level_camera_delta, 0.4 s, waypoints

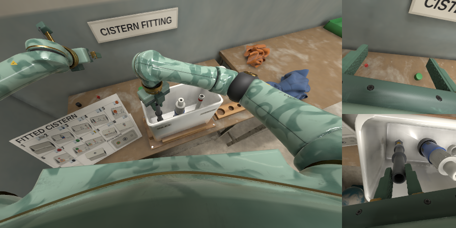R -61 429 268, 1 100 0, 78 -1 63, 23. L -376 323 450, -20 57 80, 97 0 24, 110. Base. Camera 693, 0 88 47, 100 0 0

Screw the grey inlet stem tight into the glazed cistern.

R500534500501487500490 L500499501 B500500500
